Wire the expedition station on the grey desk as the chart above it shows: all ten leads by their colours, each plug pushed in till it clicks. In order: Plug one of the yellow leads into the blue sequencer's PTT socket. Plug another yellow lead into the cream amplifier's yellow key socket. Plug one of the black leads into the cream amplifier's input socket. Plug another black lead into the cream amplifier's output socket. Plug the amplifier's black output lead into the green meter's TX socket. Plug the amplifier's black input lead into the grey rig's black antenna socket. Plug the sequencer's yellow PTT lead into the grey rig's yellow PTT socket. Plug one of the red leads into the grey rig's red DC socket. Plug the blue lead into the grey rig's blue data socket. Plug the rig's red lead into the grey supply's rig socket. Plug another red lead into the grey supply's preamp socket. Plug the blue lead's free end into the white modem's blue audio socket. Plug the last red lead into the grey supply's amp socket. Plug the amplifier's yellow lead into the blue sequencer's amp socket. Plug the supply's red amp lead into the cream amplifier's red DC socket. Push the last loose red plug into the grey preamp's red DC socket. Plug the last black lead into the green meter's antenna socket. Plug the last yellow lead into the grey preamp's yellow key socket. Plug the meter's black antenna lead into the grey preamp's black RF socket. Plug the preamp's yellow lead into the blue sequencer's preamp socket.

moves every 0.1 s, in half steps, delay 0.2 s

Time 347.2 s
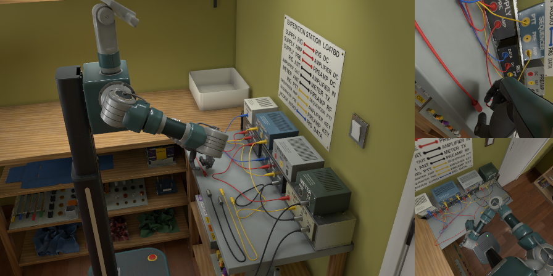C530 R494749611514584447597500526011t517529606i517566608m506543574r490541566l479539560e502683561

R503508501485494496500e503484531
R503508501485494496500e501484532
R503506501487494495500e500488529
R503508501492496497500
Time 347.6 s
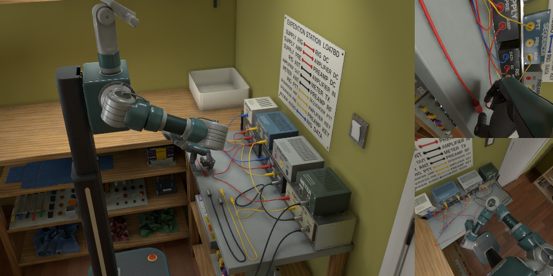C530 R495750610519577439596500529011t517529606i517566608m506543574r490541566l479539560e503680568

R500508500
R498510501
R498510501
R498510501
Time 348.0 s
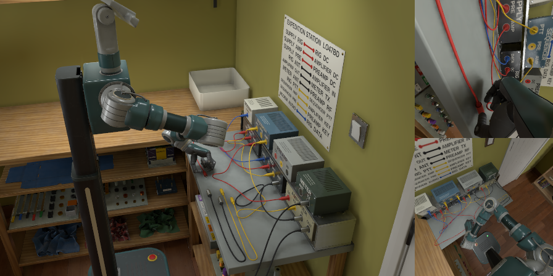C530 R496752610521574436595500532011t517529606i517566608m506543574r490541566l479539560e502679571

R498510501497500499500
R498510501
R498510501500500500500
R498500501500500500500t501500500
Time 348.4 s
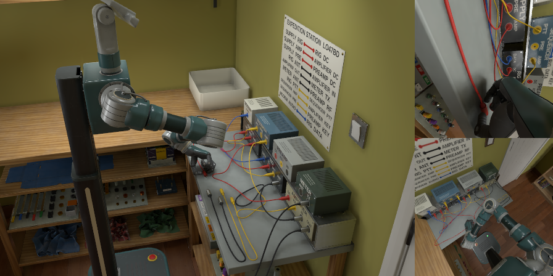C530 R496754610521573435595500532011t517529606i517566608m506543574r490541566l479539560e502680572

Ri500499501
hold
hold
hold
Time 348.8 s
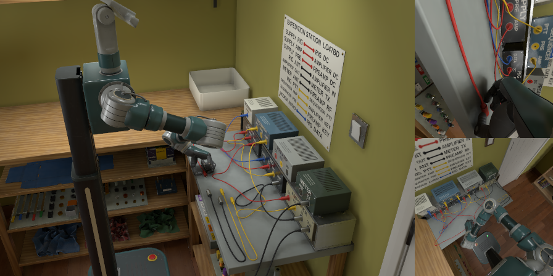C530 R496754610522573435595500531011t517529606i517565608m506543574r490541566l479539560e501681572

Rt501500501
R496500500
hold
R496502500t500501500i500498500
Rt500504500i501495500
hold
R498502501t500504500i500495500
Ri500495500
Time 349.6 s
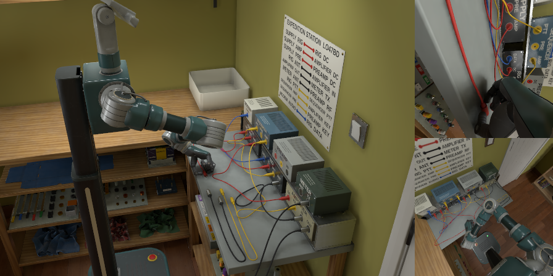C530 R496754610522573435595500531007t517531606i518563608m506543574r490541566l479539560e501681572

Ri501495500
Rt500502500i501494500
R496504500501500502500t501503498i501494497m500500499l500500499
Rt502512493i503487492m500500497r500500497l500500498
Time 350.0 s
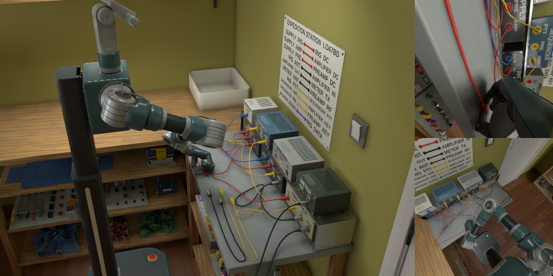C530 R496754610522573435595500531003t517534607i518560608m506543574r490541566l479539560e501681572

Rt503519487i504481486l500500497
Rt503520488i504481487m500500497r500500497
R495502502t502521487i502479486m500500497r500500497l501501497
R497496499m500500497
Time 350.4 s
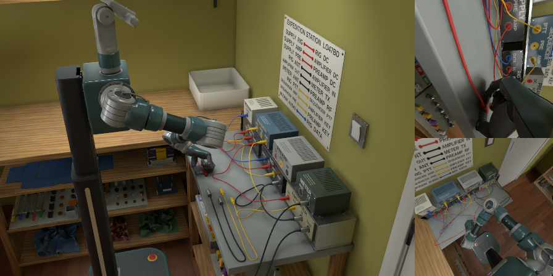C530 R496754610521574436595500531002t518535606i520559607m506543572r490541563l479539557e502681572

R501482497500496500500t503521486m500500497r500500497l501501498
R506466495499492498500t502519488i503481488m500500497r500501497l500500498
R517452490500484500500t502514491i503485491m500500497l500500498
R530440484500474500500t501510494i501489494m500500497r500501497l500500498
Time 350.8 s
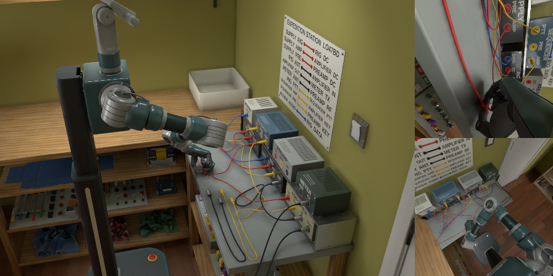C530 R496752610522574436594500533001t518535606i519559608m506543568r490541560l479540554e502680571

R543436474502462499500t501509494i502490494m500500497l500501498e532410444
R552434465502452499500r500501498e529390423
R561436460503446501500t500511493i502489493m500501498l500501499
R564442456503442501500t501514492i503487492r499501499e497404357
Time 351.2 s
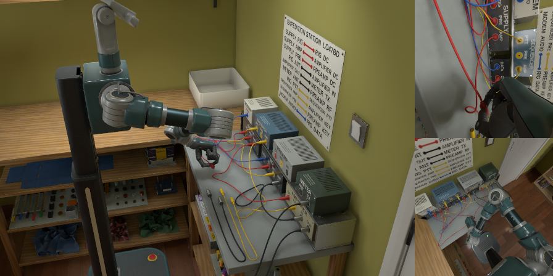C530 R505739606537574444584499554002t518534606i518559608m506544564r490542557l478541552e508666563

R564446456503440501500t501516491i503485491m500501499e470434325
R565448460503438501500t502518489i504483489e441458310
R570452464503436501500t502521487i504481487e417474316
R572456470504436500500t502522486i504480486e410482348
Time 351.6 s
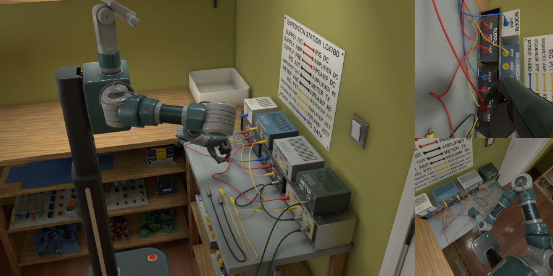C530 R520726597556575466553499585002t518534606i519558608m506545562r490543556l478542551e507645533

R574462474504438498500e425470396
R576466479504442500500e453454449
R571472488503452501500
R566478495503462501500
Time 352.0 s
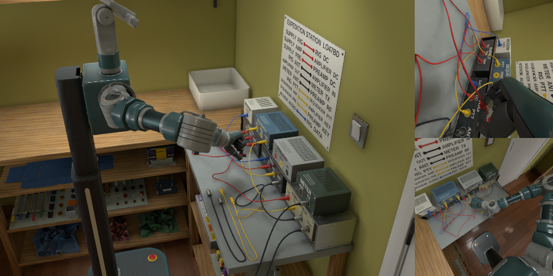C530 R536717591566575497508497600002t518534606i519559608m506545562r489543556l478542551e491639502

R555486501503474501500
R544490505503482501500t502519488i504482488r500501499
R529494507500488500500t501515491i503485491m500501499l500501499
R518496505500494500500t500510494i502490494r500501498
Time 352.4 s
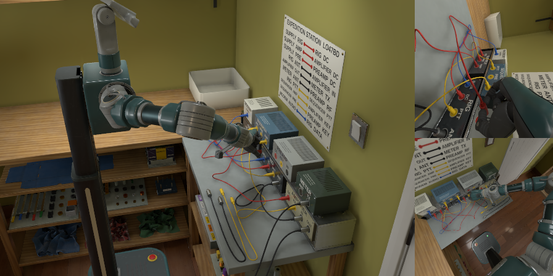C530 R549714591564575515482495598002t518534606i519559608m506545562r489543556l478542551e490630503

R508498503r500501499
hold
Rm500500501r500500501l500499500
hold
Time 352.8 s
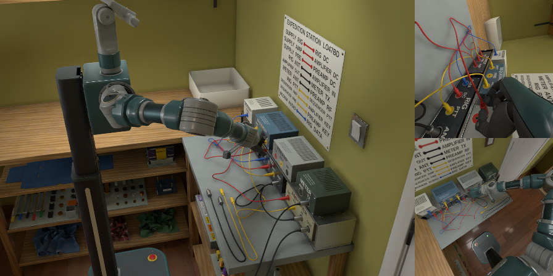C530 R553713592563576518478495597003t518534606i518559608m506546561r490544555l478543550e492629506

hold
R502506505499498498500
R508516507501498497500
R515528509501498497500
R521534508500496496500
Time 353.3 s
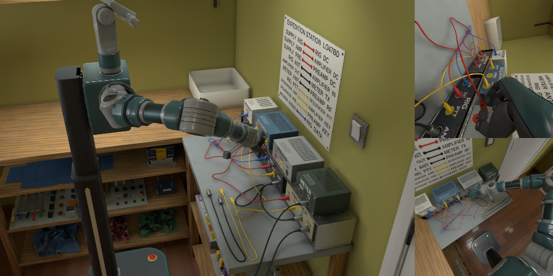C530 R554714592563575518478495597003t518534606i518559608m506546562r490543556l477542550e492629506

R517530508500496496500
R510520507501498497500
R504508505
hold
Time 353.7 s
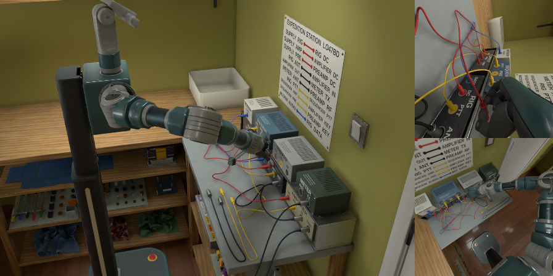C530 R558720593565574520475495597003t518534606i518559608m506546562r490543556l477542550e495637508

hold
hold
R503500501499494503500
R507500501499488507500
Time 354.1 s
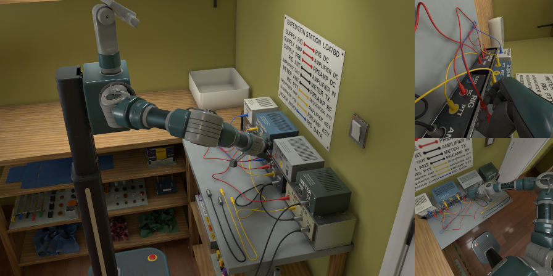C530 R559722594565573520475495597003t518534606i518559608m506546562r490543556l477542550e495639508

R512498501498490505500
R511498504499494503500
R508498503
R508498503t500511494i502489494l501500501
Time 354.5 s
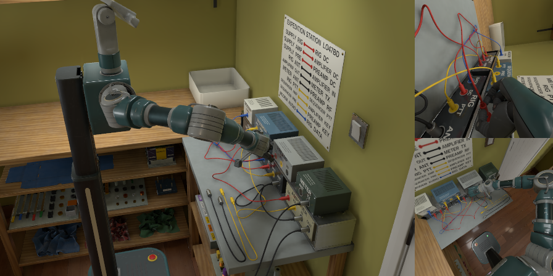C530 R561722594561576524469495595003t518534606i518559608m506546562r490543556l477542550e497637511

Rt500513493i502487493
R506498504t501516491i503485491
Rt501518490i504483490
Rt501520488i504482488
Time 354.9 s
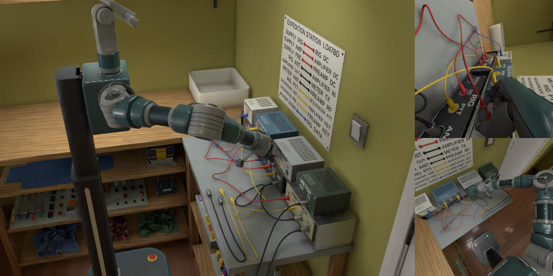C530 R561722594560576525468495595003t519534606i518558608m506546562r490544556l478542551e498637513

Rt501522486i505480486
hold
hold
hold
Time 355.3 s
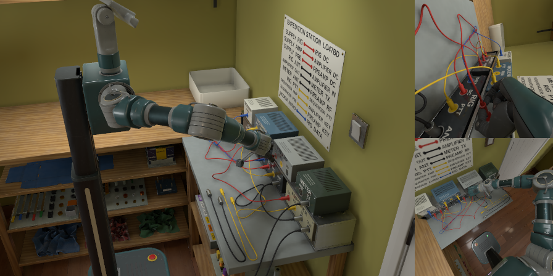C530 R561722594560576525468495595003t519534606i518558608m506546562r490544556l478542551e498637513

hold
hold
hold
hold
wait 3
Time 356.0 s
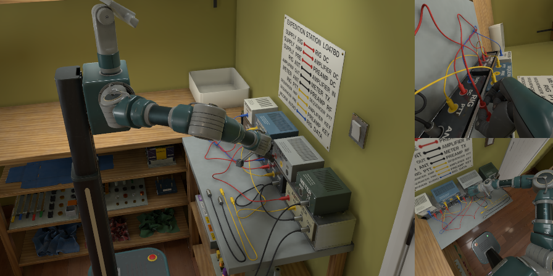C530 R561722595560576525468495595002t519535606i518559608m506546562r490544556l478542551e498637513

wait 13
Rt500521487
hold
hold
R497498499
R490498498
R488496497500506500500
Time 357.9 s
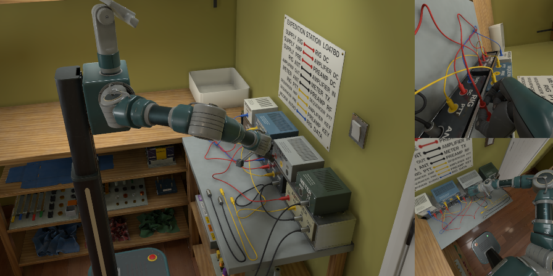C530 R561722595560576525468495595002t519535606i518559608m506546562r490544556l478542551e498637513

R490494498500510500500t500517490i504482488
R498496501t499512493i503486491m500500499r500500498l500501499
R505498502t499508495i502489493r500500499
R509500505
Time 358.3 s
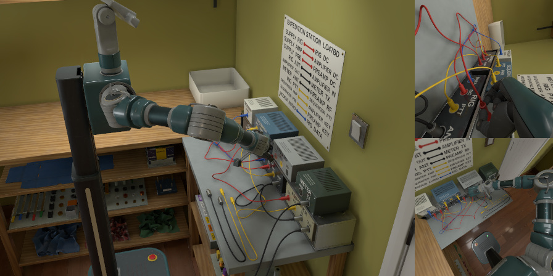C530 R560721594561576522472495596002t517535606i518559608m506546562r490544556l478542551e497636511

R509498505l501500500
Rt501510495i503488493m500500501l501499501
Rt501512494i503486492
Rt501515492i503485490r500500501
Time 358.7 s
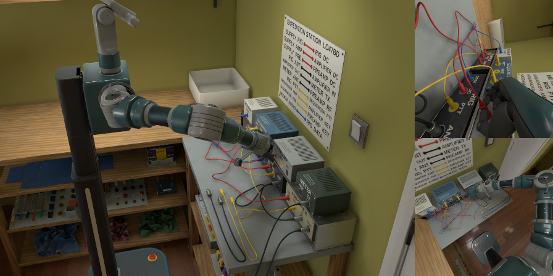C530 R561722594561576522473495596003t516535605i518559608m506546561r490544555l478543550e497636512

Rt502517491i501484489
Rt503519489i504481487
Rt503520488i504481486
Rt503521487i504480485
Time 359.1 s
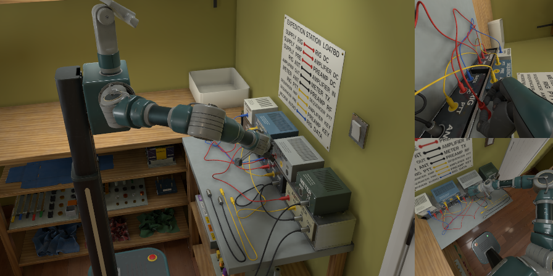C530 R562721594561576522473495596003t516534606i519558608m506546562r490543556l478542551e497636512

hold
hold
hold
R503494503
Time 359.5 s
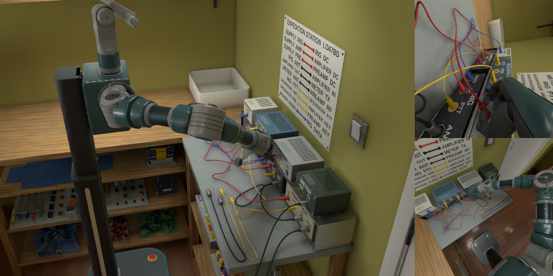C530 R562721594561576522473495596003t517534606i519558608m506546562r490543556l478542551e497636512

R503490503
R501488502
R498488501
R493490499
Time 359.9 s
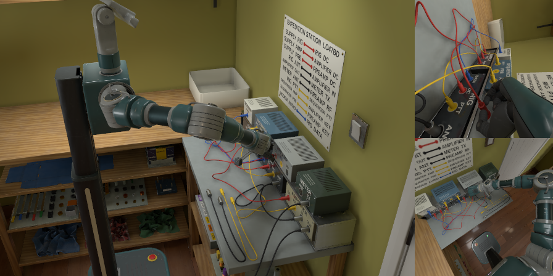C530 R562721594561576522473495596003t517534606i519558608m506546562r490543556l478542551e497636512

R486490498
R483484497t502518489i503483489r500500499
R488478497t502514492i503487492m500500499r500500498l500501499
R494484501t501510494i501490494
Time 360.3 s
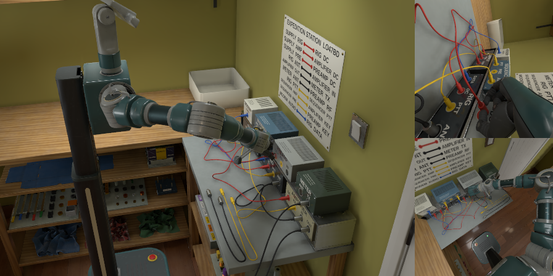C530 R561719594561576522473495596003t517534606i519558608m506546562r490543556l478542551e496634511

R496494502i502490494
Rr500500501
hold
hold
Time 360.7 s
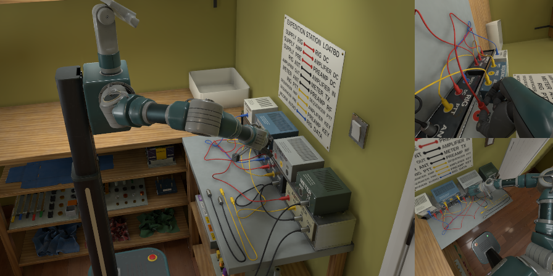C530 R559716593561576522473495596003t516534606i518558608m506546562r490543555l478543550e495632510

R497506503498504505500t501508496i502492495m500499501l500499501
R500514504496508511500t501507496
R500518504497506508500t501506497i501493496
R499518503i501494496l501500500
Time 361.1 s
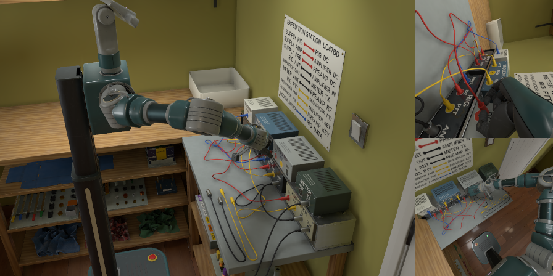C530 R559717593560578520475495597003t516534606i518558608m506545562r490543556l478542550e496631511

R498516501t501505497i501495497
R498512501500500500500
hold
Rt501505498
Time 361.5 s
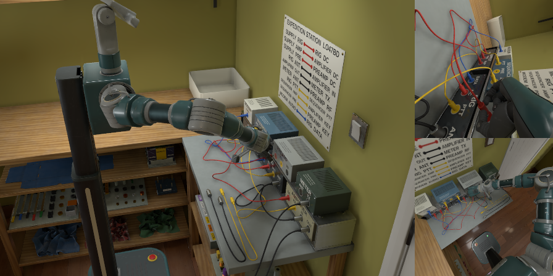C530 R560721593558579518477495597003t517534606i519558608m506545562r490543556l478542551e497632513

hold
hold
R501500502
R503500503i500496498
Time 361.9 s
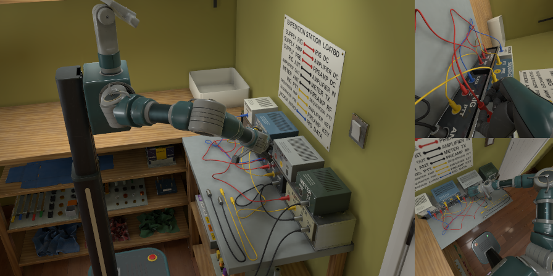C530 R560722594558580518477495597003t517534606i519558608m506545562r490543556l478542551e498633513

R506500504
R506498504
R508498503
R508498503
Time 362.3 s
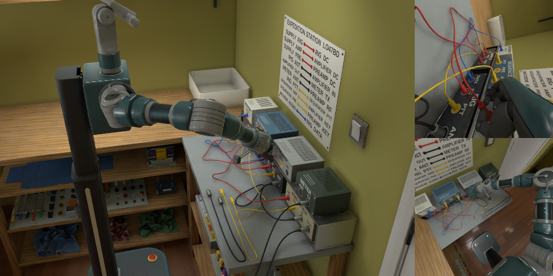C530 R561722594558580518477495597003t517534606i518558608m506545562r490543556l478542551e498633514

Ri501496498
R501500502t500503499i500496499
R501500502t501504498i501495498
Rt501505498i501495498
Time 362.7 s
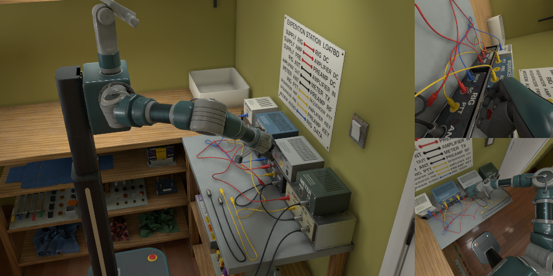C530 R562722594558579518477495597000t518539604i519554606m506545562r490543556l478542550e499634515

Rt501506497i501494497
R498498501500500500500t500507497i501494497
Rt500507497i501494498
Ri501493497
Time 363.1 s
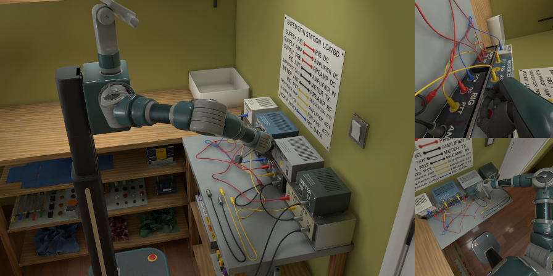C530 R562722594558579518476495597000t518540604i520551605m506545562r490543556l478542550e499634515

Rt501507496
hold
Rt501508496
R492498501t500505497i498497497m500500502r500499501l500500501
